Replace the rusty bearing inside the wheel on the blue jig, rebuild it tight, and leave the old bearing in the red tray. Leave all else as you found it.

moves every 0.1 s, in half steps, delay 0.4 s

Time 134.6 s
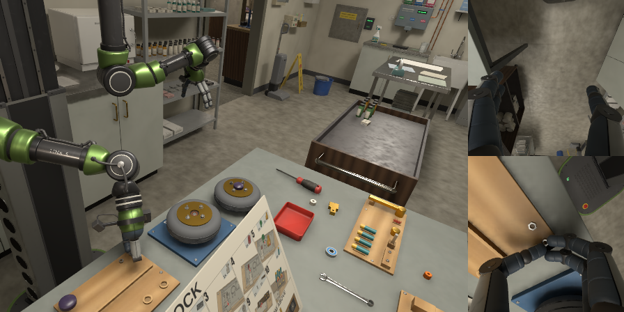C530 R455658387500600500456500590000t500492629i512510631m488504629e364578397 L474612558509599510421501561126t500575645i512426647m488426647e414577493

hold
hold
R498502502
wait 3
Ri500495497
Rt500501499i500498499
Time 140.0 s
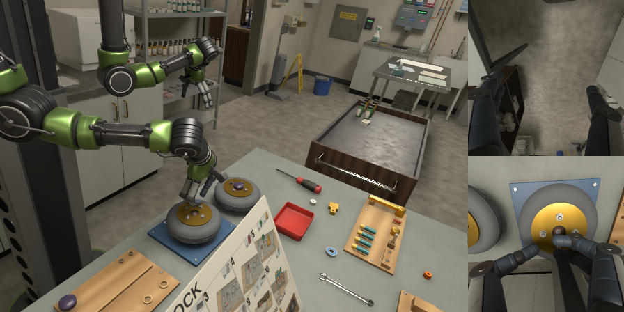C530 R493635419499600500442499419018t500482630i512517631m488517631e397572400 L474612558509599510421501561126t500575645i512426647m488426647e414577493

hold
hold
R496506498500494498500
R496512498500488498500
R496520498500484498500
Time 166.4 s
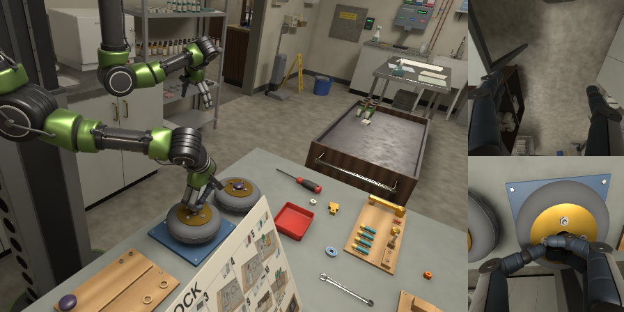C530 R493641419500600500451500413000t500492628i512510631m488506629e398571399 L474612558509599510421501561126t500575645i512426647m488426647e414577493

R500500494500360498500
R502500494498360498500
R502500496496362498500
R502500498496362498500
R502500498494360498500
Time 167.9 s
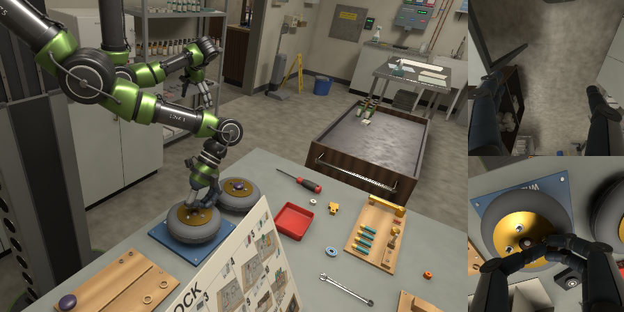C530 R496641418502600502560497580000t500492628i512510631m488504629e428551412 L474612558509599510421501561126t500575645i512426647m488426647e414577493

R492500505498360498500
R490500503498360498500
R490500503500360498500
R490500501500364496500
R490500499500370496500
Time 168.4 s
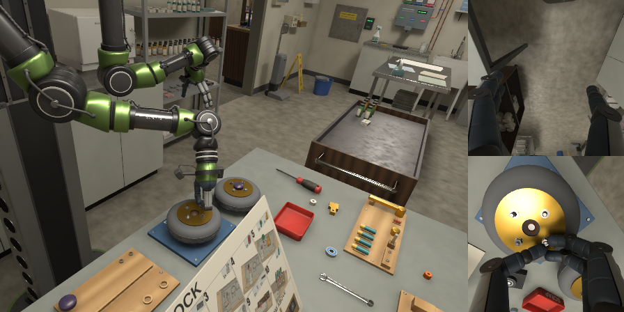C530 R496641420499600501463499593000t500492629i512510631m488504629e411564411 L474612558509599510421501561126t500575645i512426647m488426647e414577493

R492500500500394494500
R494500498500434496500
hold
R498500498
Ri500492496m500499500
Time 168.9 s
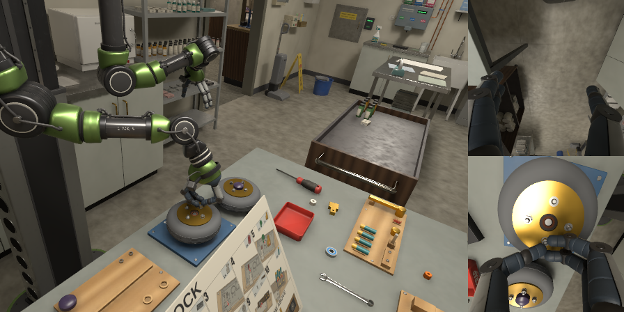C530 R494641420498600500402498520000t500492629i512510631m488504629e395572405 L474612558509599510421501561126t500575645i512426647m488426647e414577493

hold
Rt500504498i500494497
R496500498500504500500t500501499i500498499
R496500498500510500500t500499500i500501500m500501500
R498498498500542500500t500498500i500502500m500503500
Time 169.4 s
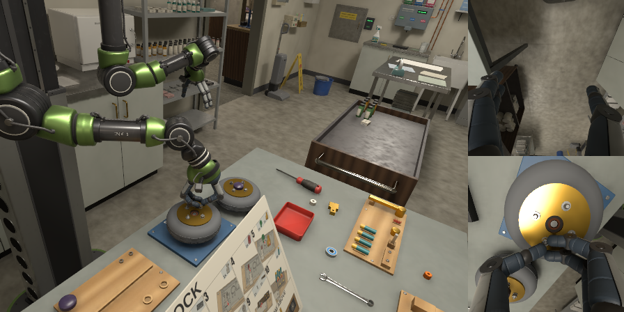C530 R494641420500600499400500500000t500492629i512510631m488504629e393573403 L474612558509599510421501561126t500575645i512426647m488426647e414577493

R500496498500578500500t500496500i500504500m500504500
R502494498500612500500t500495500i500505500m500505500
R504492498500632498500t500491501i500506500m500510501
R508492498500642498500t500491501
R508494497498646498500t500495501m500507502
R506496494498648498500m500504501
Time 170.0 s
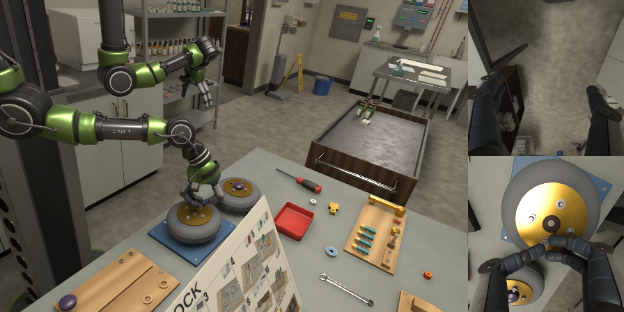C530 R494641420499600500402499520001t500490628i512512631m488506629e394573404 L474612558509599510421501561126t500575645i512426647m488426647e414577493

R502496492500648498500t500501500i500500499
R498496492500648498500
R497496490502648498500
R495496490502648498500
R495496490504646498500
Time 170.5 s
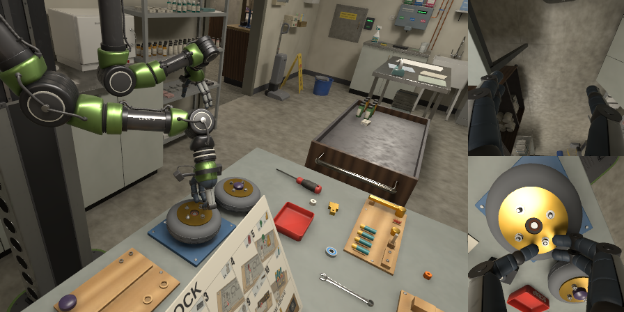C530 R496640419500600501466499594018t500481629i512517631m488516630e409565411 L474612558509599510421501561126t500575645i512426647m488426647e414577493

R493496492504646500500
R490496493504646500500
R490496495504648502500
R488498495506648502500
R488498497506648502500
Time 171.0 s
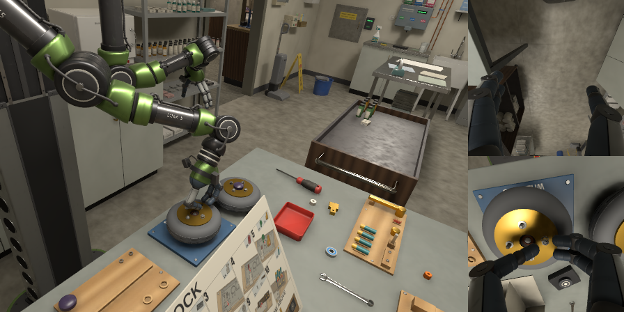C530 R496640418503600501568497573018t500482629i512517630m488517630e427553412 L474612558509599510421501561126t500575645i512426647m488426647e414577493

R488500499506646502500
R490498501504646504500
R490498503504646504500
R490498505504648504500
R492500505502648502500
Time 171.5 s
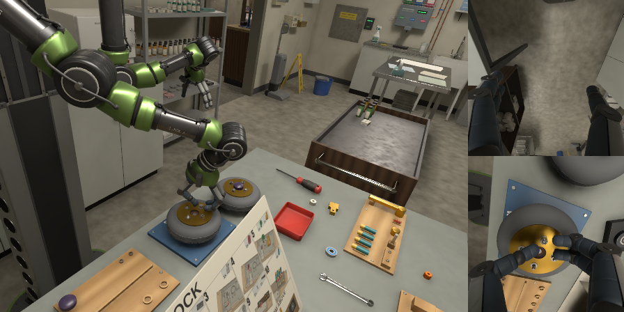C530 R494640417503600500596497474018t500482629i512517630m488517630e429552404 L474612558509599510421501561126t500575645i512426647m488426647e414577493

R492502507502648500500
R494506508502648500500
R496506508502620498500
R498502504502574498500
hold
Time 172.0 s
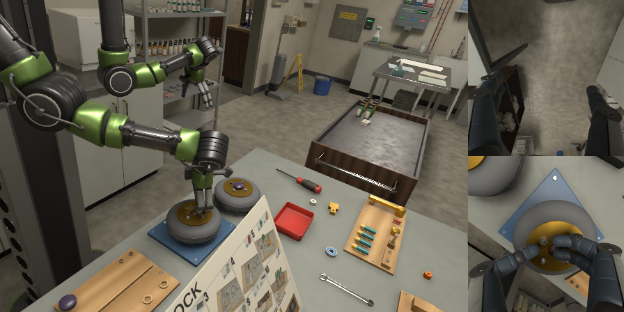C530 R493640418500600499522499402018t500482629i512517630m488517630e412565399 L474612558509599510421501561126t500575645i512426647m488426647e414577493

hold
hold
hold
Rt500504500i500496500m500496500
Rt500505500i500495500m500495500
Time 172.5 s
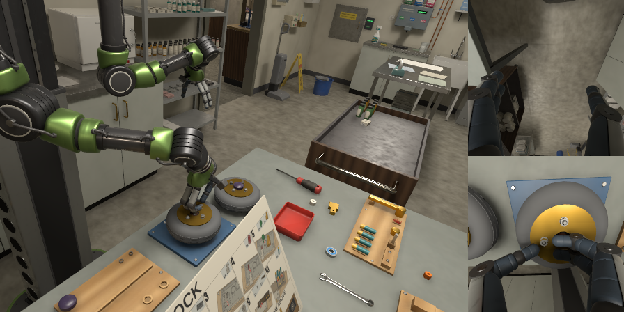C530 R493641419500600500448500414018t500482629i512517630m488517630e399571399 L474612558509599510421501561126t500575645i512426647m488426647e414577493

Rt500505500
Rt500505500i500495500m500495500
Rt500505500i500495500m500495500
Rt500505500i500495500m500495500
Rt500499500i500495500m500495500
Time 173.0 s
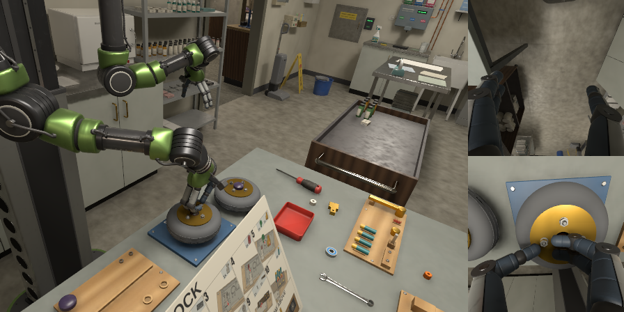C530 R493641419500600500448500414012t500485629i512515630m488514631e398571399 L474612558509599510421501561126t500575645i512426647m488426647e414577493

Rt500501500i500499500m500498500
Rt500503498i500498498m500499499
Rt500506497i500498498m500499498
R498500500500492500500
R498500496500452500500i500496498m500499499
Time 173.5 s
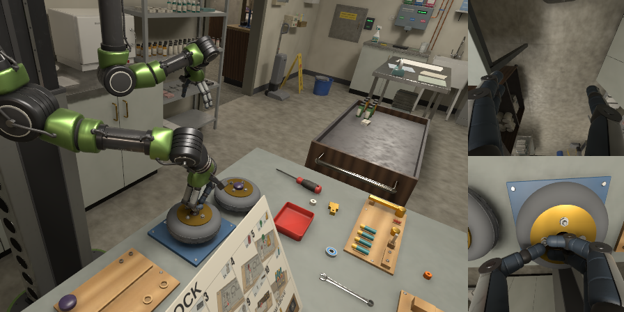C530 R493641419500600500448500414001t500490630i512509631m488508631e398571399 L474612558509599510421501561126t500575645i512426647m488426647e414577493

R496500494498406500500t500504498m500499500
R498500492500370498500i500495498
R498500492500356498500t500505497i500494497m500498499
R500500492500352498500
R500500494500352498500
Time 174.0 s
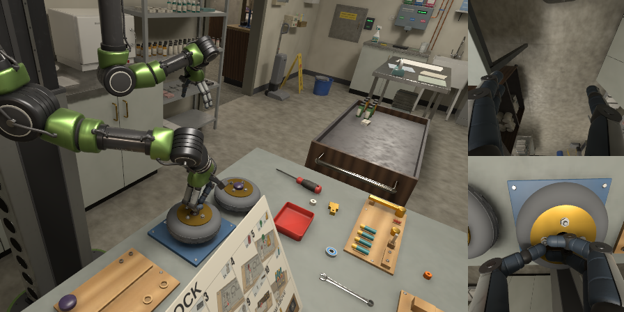C530 R493641419500600500455500411000t500492629i512510631m488506629e400571399 L474612558509599510421501561126t500575645i512426647m488426647e414577493

R502500494498350498500
R502500496498350498500
R502500498496350498500
R502500498494352498500
R502500500492352500500
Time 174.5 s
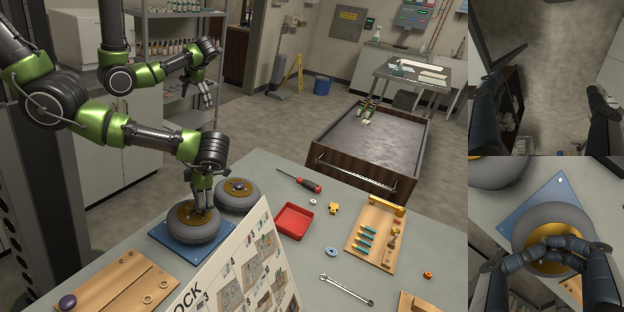C530 R493641418503600499551498414000t500492628i512510631m488504628e418561399 L474612558509599510421501561126t500575645i512426647m488426647e414577493

R502500502492352500500
R502500504492350502500
R500500504492350502500
R500500506492350503500
R498500506492350503500
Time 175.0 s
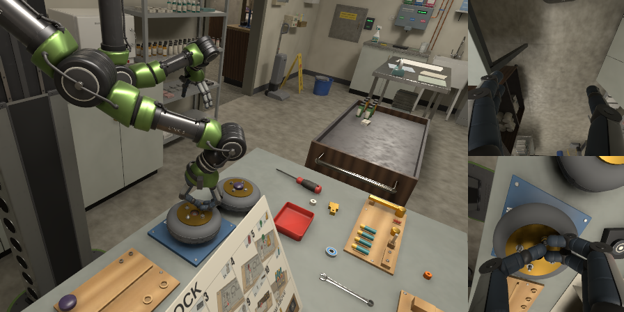C530 R495641417505600502600495506000t500492628i512510631m488504628e431550406 L474612558509599510421501561126t500575645i512426647m488426647e414577493

R498500506494350502500
R496500506496350502500
R492500505496350500500
R492500503498350498500
R490500503498350498500
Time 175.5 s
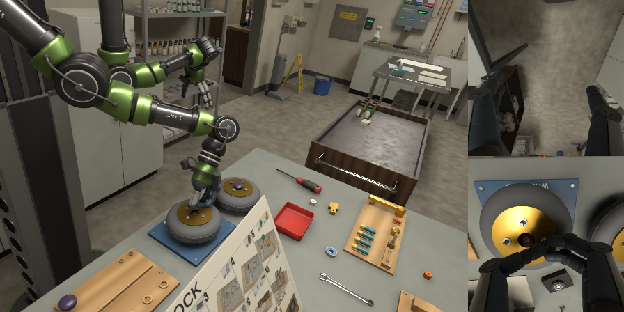C530 R496641419501600502540498592000t500492628i512510631m488504628e423555413 L474612558509599510421501561126t500575645i512426647m488426647e414577493

R490500503500352498500
R490500501500360496500
R490500499500370496500
R492500498500398494500
R494500498500438494500
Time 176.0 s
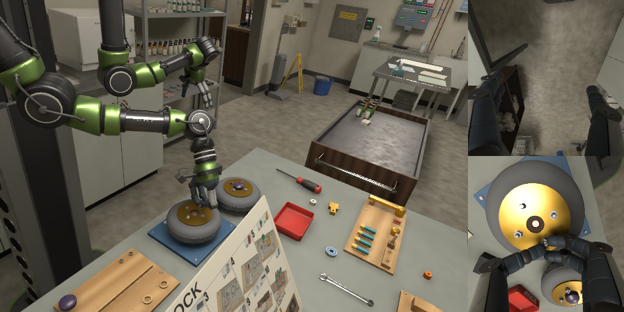C530 R495641420498600501437498577000t500492628i512510631m488504628e404568409 L474612558509599510421501561126t500575645i512426647m488426647e414577493

hold
R498500498
hold
hold
R498500498500504500500t500503499i500495497
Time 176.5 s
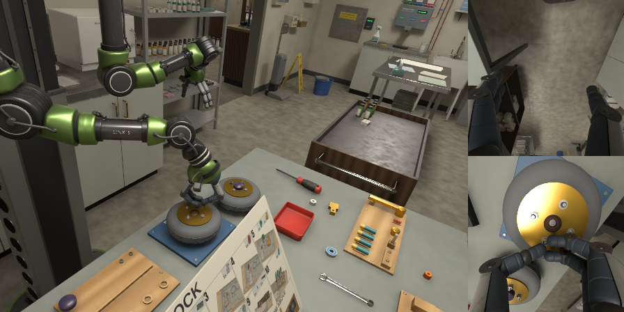C530 R494641420499600499400499503000t500492628i512510631m488504628e393573404 L474612558509599510421501561126t500575645i512426647m488426647e414577493

R496498498500514500500t500501500i500498499
R498498498500548502500t500499500i500501500m500501500
R500496498502584500500t500498500i500503500m500502500
R502496498500614500500t500496499i500504500m500504500
R504494498500632498500t500495500i500505500m500505500
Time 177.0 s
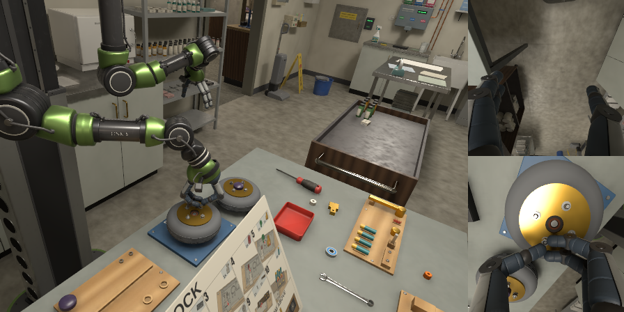C530 R494641420500600499400500500000t500492628i512510631m488504628e392573403 L474612558509599510421501561126t500575645i512426647m488426647e414577493

R506494496498640498500t500492500i500505500m500510501
R506494496498642498500t500494501i500504500m500509502
R504496494500642498500m500507502
R502496494500642498500
R500496492500644498500m500502501
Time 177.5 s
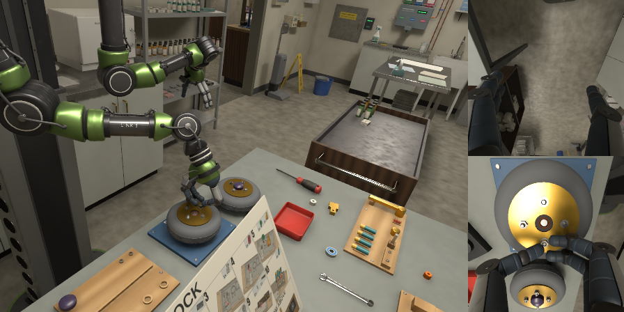C530 R494640420499600500418499557005t500488628i512513631m488507628e398571407 L474612558509599510421501561126t500575645i512426647m488426647e414577493

R499496490502644498500
R497496490502642498500
R495496490504642498500
R493496492504642500500
R490496493504642500500
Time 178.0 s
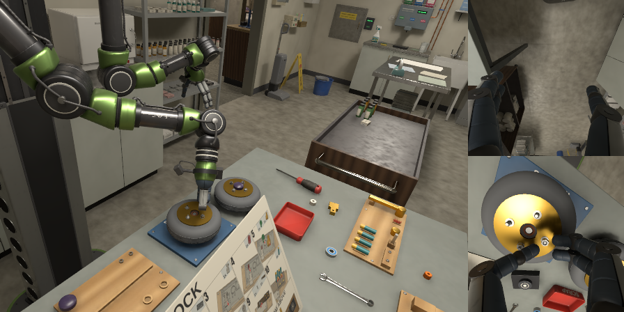C530 R496640419501600501508499600017t500482629i512517631m488516630e417560413 L474612558509599510421501561126t500575645i512426647m488426647e414577493

R490496493504642500500
R488498495506642502500
R488498497506642502500
R488502499506642504500
R490502501504642504500
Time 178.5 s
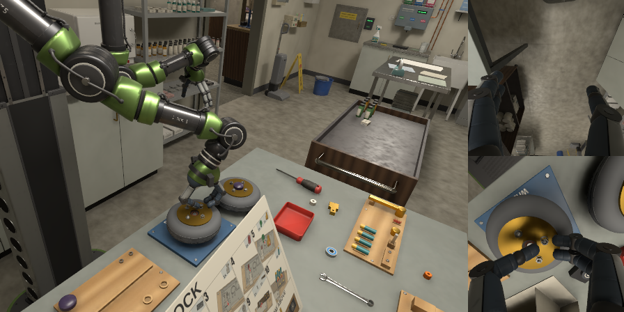C530 R496640418504600501591496542017t500482629i512517631m488517630e431549410 L474612558509599510421501561126t500575645i512426647m488426647e414577493

R490504501504642504500
R490504503504610504500
R492502502504564502500
R494500502502524500500
hold
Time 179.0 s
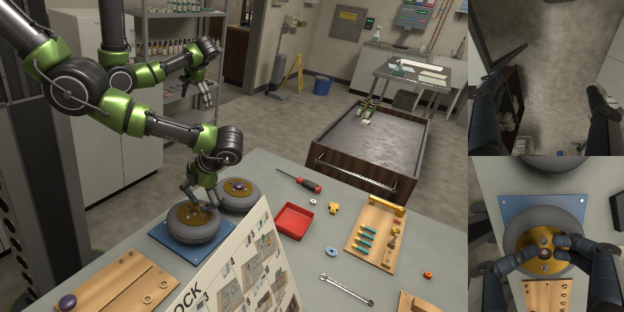C530 R494640417503600500581498442017t500482629i512517631m488517630e425555402 L474612558509599510421501561126t500575645i512426647m488426647e414577493

hold
hold
R498498498
hold
hold
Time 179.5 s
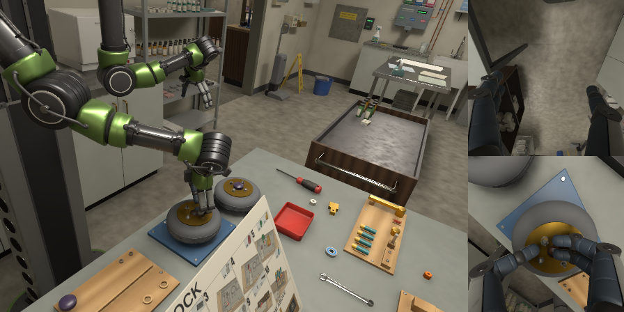C530 R493641418501600500544500410017t500482629i512517631m488517630e417562399 L474612558509599510421501561126t500575645i512426647m488426647e414577493

R500498498
hold
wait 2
R496498500
hold
Rt500504500i500495500m500495500
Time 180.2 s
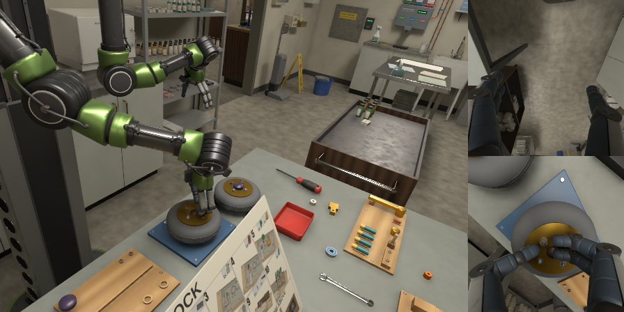C530 R493641418501600500544500410017t500482629i512517631m488517630e417561399 L474612558509599510421501561126t500575645i512426647m488426647e414577493

hold
Rt500505500i500495500m500495500
Rt500505500i500495500m500495500
Rt500504500i500495500m500495500
Rt500505500i500495500m500495500
Rt500499500i500495500m500495500
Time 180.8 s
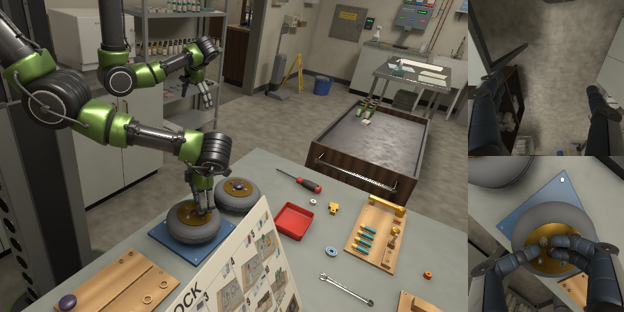C530 R493641418501600500544500410012t500485629i512514631m488514631e417562399 L474612558509599510421501561126t500575645i512426647m488426647e414577493

Rt500500499i500499499m500500499
Rt500502498i500498498m500499499
Rt500504498
R498498498500486500500
R498498498498444498500i500497498
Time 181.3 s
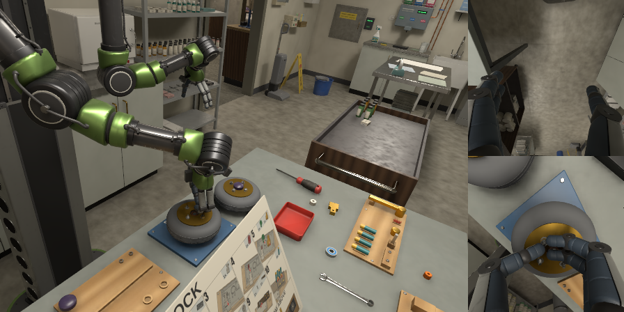C530 R493641418501600500544500410001t500490629i512509631m488507631e417562399 L474612558509599510421501561126t500575645i512426647m488426647e414577493

R500498496498400496500t500503499i500496498m500499499
R502498498498370496500
R502498498496360498500t500504498i500495498m500498499
R502498500496356498500i500495497
R502498502496356500500t500505498i500494497
